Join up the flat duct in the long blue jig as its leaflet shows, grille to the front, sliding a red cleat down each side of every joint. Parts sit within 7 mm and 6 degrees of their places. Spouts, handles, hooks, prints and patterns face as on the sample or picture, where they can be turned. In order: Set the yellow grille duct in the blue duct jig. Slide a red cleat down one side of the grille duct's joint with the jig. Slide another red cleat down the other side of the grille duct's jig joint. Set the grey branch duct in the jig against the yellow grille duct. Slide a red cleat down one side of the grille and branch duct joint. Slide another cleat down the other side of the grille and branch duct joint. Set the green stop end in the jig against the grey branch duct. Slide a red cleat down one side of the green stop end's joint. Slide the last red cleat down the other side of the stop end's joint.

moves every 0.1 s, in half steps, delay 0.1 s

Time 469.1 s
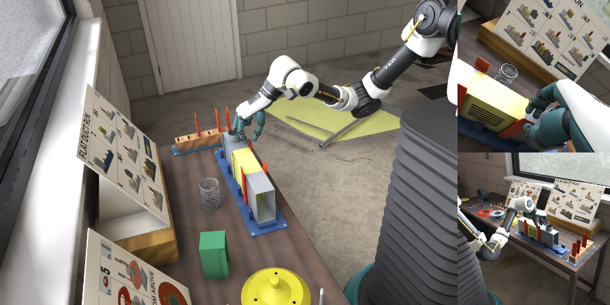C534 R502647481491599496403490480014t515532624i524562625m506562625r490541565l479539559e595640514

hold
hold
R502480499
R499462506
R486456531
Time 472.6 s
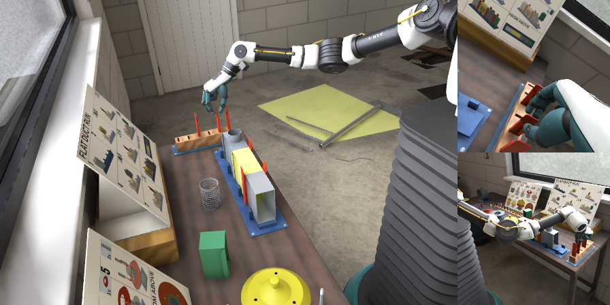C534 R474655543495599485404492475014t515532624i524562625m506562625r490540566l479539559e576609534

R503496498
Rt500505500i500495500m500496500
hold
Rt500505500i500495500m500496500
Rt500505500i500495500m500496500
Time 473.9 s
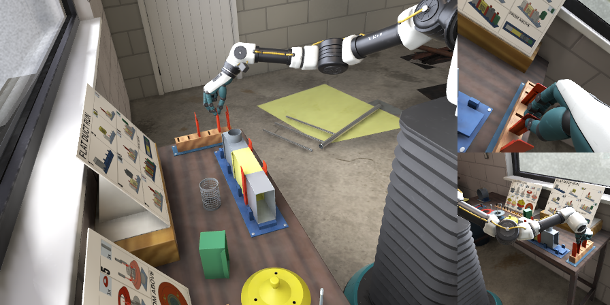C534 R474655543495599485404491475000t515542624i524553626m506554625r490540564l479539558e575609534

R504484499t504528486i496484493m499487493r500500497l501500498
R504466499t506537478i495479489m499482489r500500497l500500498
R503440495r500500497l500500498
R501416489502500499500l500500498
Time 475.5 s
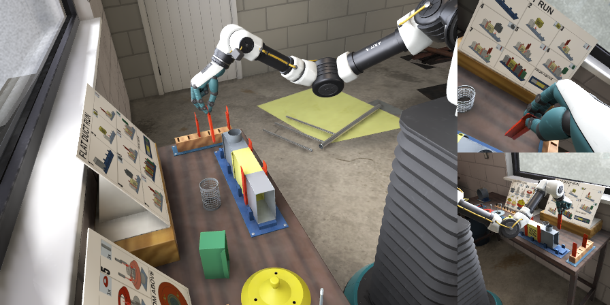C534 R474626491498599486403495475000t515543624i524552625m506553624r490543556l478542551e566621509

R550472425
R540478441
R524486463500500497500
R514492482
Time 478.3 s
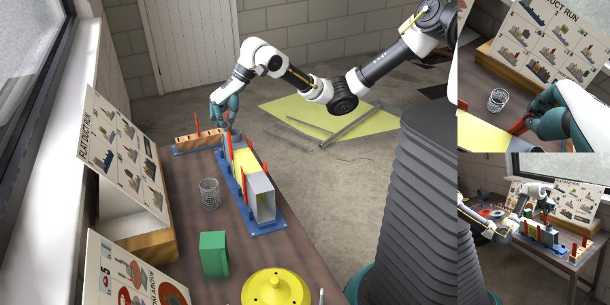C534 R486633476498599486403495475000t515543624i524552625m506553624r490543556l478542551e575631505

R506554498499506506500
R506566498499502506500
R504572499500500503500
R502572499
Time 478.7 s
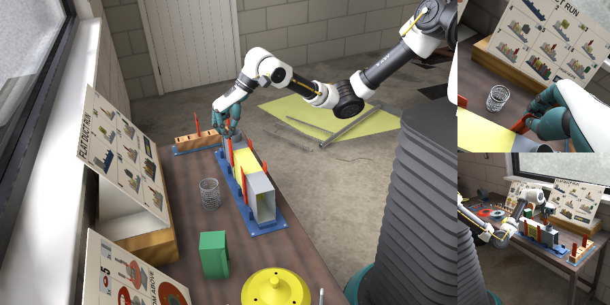C534 R486642476493599486403490478000t515543624i524552625m506553624r490543556l478542551e581636505

R502562499
R502548499
R502530499
hold
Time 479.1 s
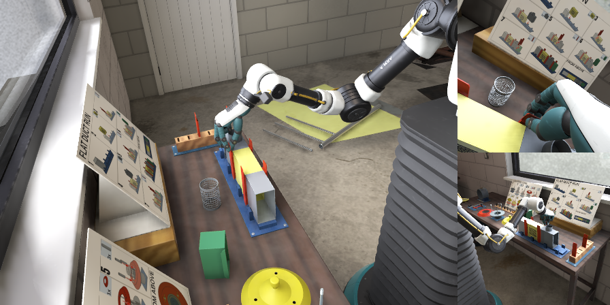C534 R486652476493599486403490478000t515543624i524552625m506553624r490543556l478542551e584638505

hold
R503508498500510497500
R503504498500516497500
R503502498502514499500
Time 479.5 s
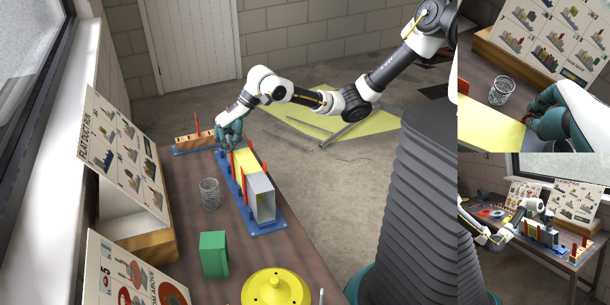C534 R486652476493599486402490482000t515543624i524552625m506553624r490543556l478542551e585639503

Rt504528486i496484493m499486493
R503500498500502500500t501510496i499495498m500495498
R502500499t500499500i501501500m500501500
Rt500497500i502503500m500503500
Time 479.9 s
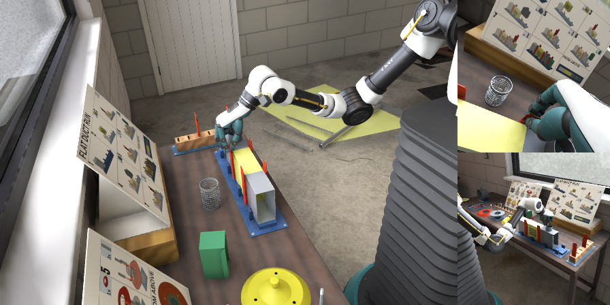C534 R486651476492599486402490486000t514542624i522553626m507554625r490543556l478542551e585639502

Rt500495500i501505500m500505500
Rt500491500i500509500m500509500r500498504l500499501
Rt501490500i500506500m500505500l500498505
Rt501490501m500502500r500498507l500499504
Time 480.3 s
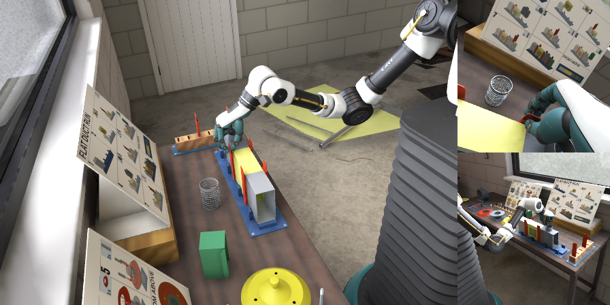C534 R486652476492599486401490486009t515537623i524560626m506562625r490542558l478541552e585639502

Rt500492501m500499500r500500504l500499503
R503496498t500493501r500500504l500500502
R503492498
R503478498t500495502r500500502l501500502
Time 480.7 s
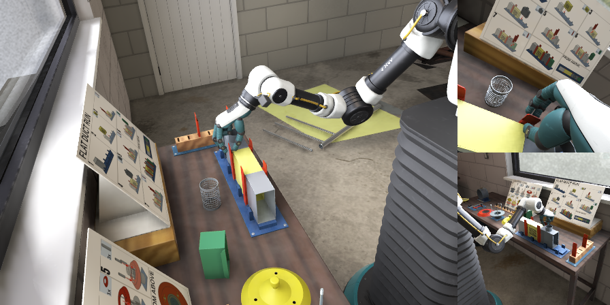C534 R486651476492599486401491486016t515530624i524561626m506562625r490541564l478540556e585639502

R502458496500498500500t500499501r500500502
R499436480503492500500t500504500l500500502
R496430457508482501500t500498500i500507500m500508501r500499501l500500502
R490454423514466502500t500485500i500519500m500519501
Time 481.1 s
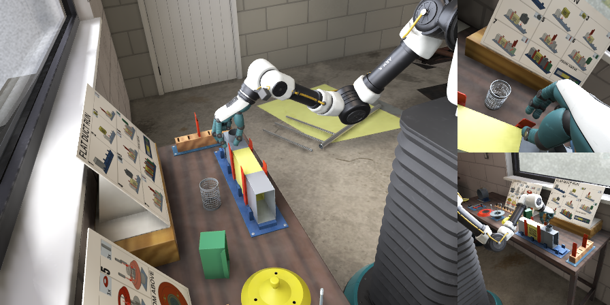C534 R486643474493599487402491482018t515529625i524562626m506562625r490541566l478540559e579637498

R489486399517456502500t500476500i500525500m500524500
R488506385518450504500i500519500m500519500
R488510385521450507500m500510499
R487508387520450509500
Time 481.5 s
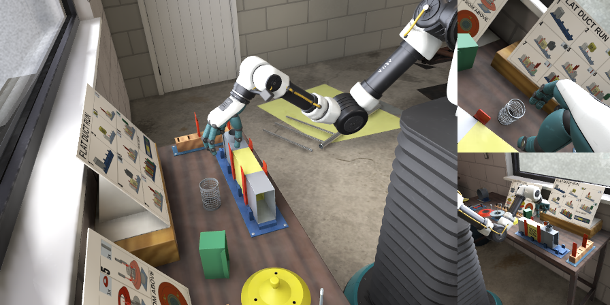C534 R483641454494600497412493452065t515507625i524587626m507587626r490540566l478540560e573634476

R489508389517450509500
R490510388516448510500i500501500
R489510386516448513500
R490510388515450516500
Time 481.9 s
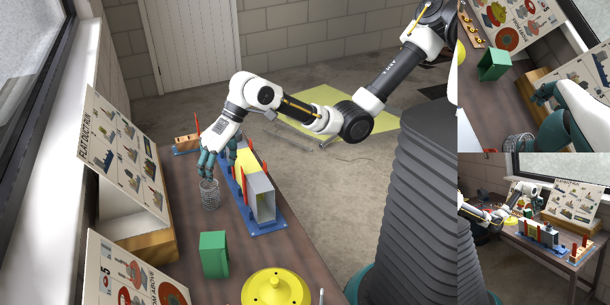C534 R480643432486599506435496424069t515504625i524589626m507589625r490540566l478540560e571628458

R489510389512452516500
R490510388511450517500
R490510391509450518500
R492512394509452518500
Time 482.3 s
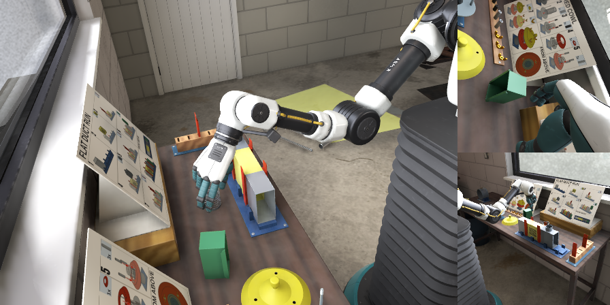C534 R477646410473596508465498406069t515504625i524589626m507589625r490540566l478540560e569619446

R494516405506458518500
R496524434504470512500
R500532467501484507500
R500522490
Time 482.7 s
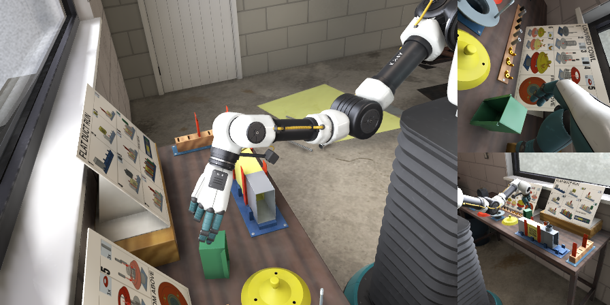C534 R475651393463593504490501400069t515504625i524589626m507589625r490540566l478540560e566612441

hold
hold
hold
hold
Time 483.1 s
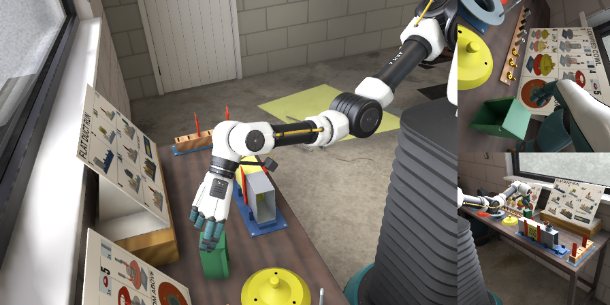C534 R475653392462592503491500400069t515504625i524589626m507589625r490540566l478540560e567612441

hold
R503498500
hold
hold
R503496500
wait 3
R500512497500502500500
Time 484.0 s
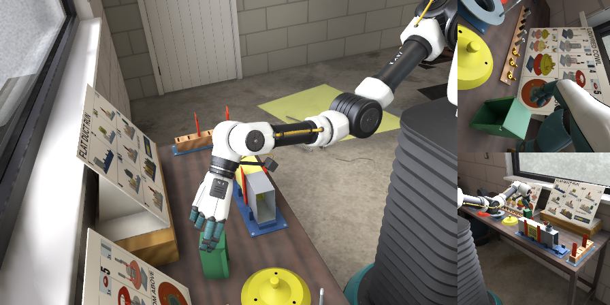C534 R475653393462592503491500400069t515504625i524589626m507589625r490540566l478540560e567612441

R498526497
R498538497502502499500
R499538498
R502538499
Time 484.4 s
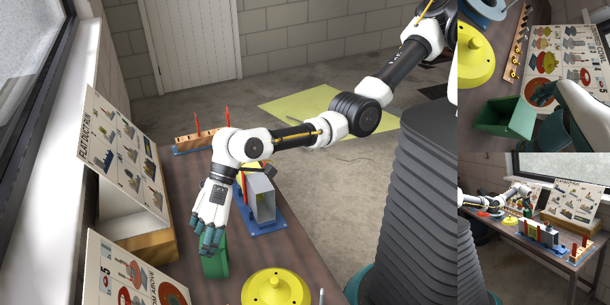C534 R474659392463593504490500400069t515504625i524589626m507589625r490540566l478540560e566611441

R502532499
R504518499
R504504499
hold
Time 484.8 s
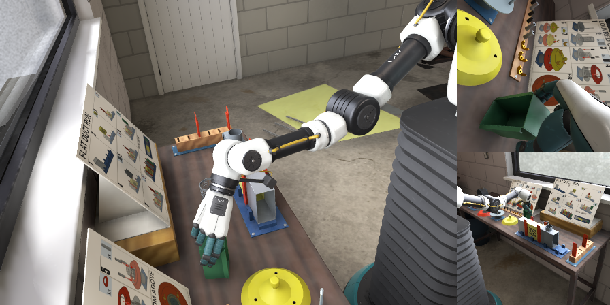C534 R474665392463593504490501400069t515504625i524589626m507589625r490540566l478540560e565610442

Rt500505500i500496500m500494501
Rt500511500i500490500m500488501
Rt500511500i500489500m500488500
Rt500510500i500489500
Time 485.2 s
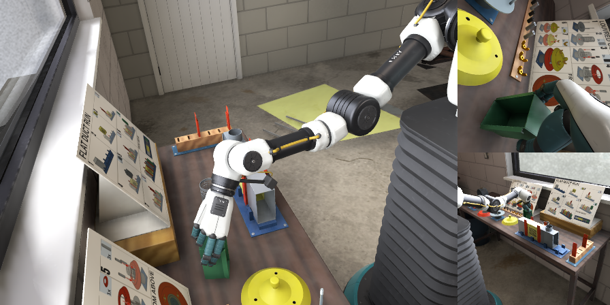C534 R474665392462593504490500400055t515511625i524582626m507580626r490540566l478540560e565610442

Rt500500499i500500499m500498499
Rt500506499i500500499m500495498r500500498l500500499
Rt501513498i499497499m500493498r500500497l501500497
Rt501515498i499495499m500492498r500500497
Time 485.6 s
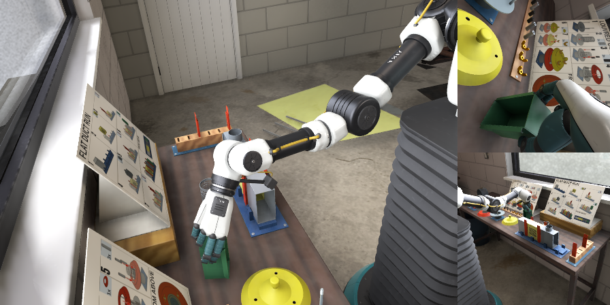C534 R474665392463593504490500400050t515513624i524578625m507578625r490540565l478540559e565610442

Rt500516498i499492499m499490498r500500497l501500497
Rt500516498m499489498r500500497
Rr500500497l500500498
Rm500490498r500500497l500500498
hold
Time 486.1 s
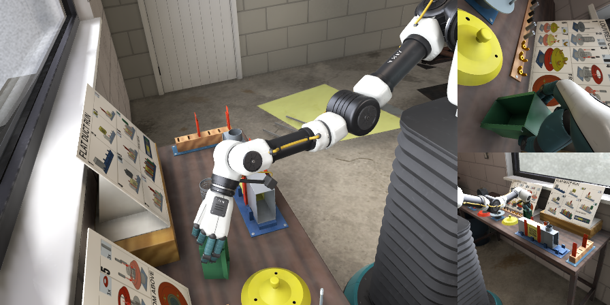C534 R474665392462593504490500400048t516514624i523577625m506577625r491540559l479540554e565610442

Rr500501497l500501498
R503486500
R503466500
R500444513500506500500t499517498r499501499l500501498
R493430539500514503500
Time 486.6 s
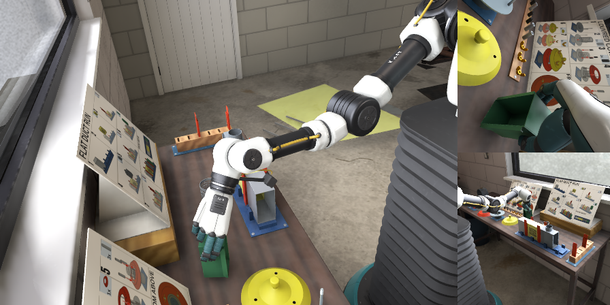C534 R474661392462593504490500401048t516514624i523577625m506577625r491541557l479541552e566612442

R485428568500522503500
R480436587501526502500i500494500r500502499
R476446598500530500500
R475454604500530500500
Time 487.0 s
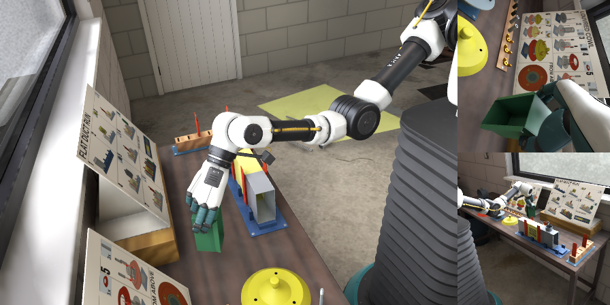C534 R470649407462592510475500403048t515514624i523577625m506578625r490542556l478542551e566617448

R475458604501530502500
R475460607503530500500
R476464608503532500500
R478466607500530500500
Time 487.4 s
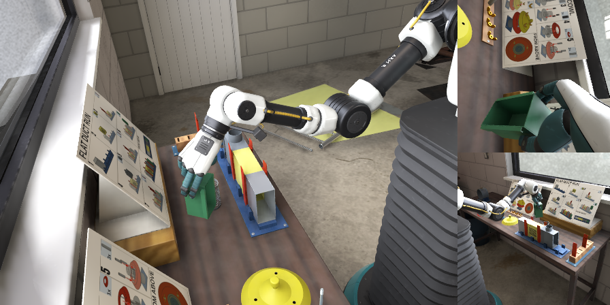C534 R464641429465592518455500411048t515514624i523577625m506578625r490543556l478542551e563619457

R479470609500530500500
R480472610500530500500
R481476612500530500500
R486478611500530500500
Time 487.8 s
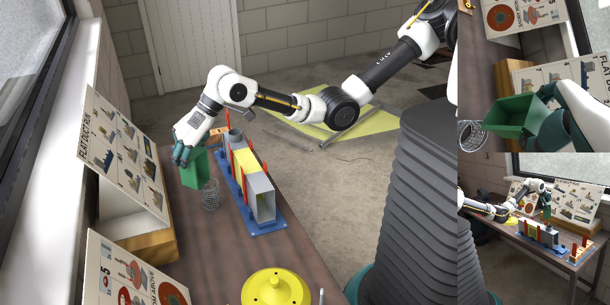C534 R460636451470592525437500422048t515514624i523577625m506578625r490543556l478542551e560619469

R487480612503530500500
R491484614503530500500
R494486615500528500500
R499490615500528500500
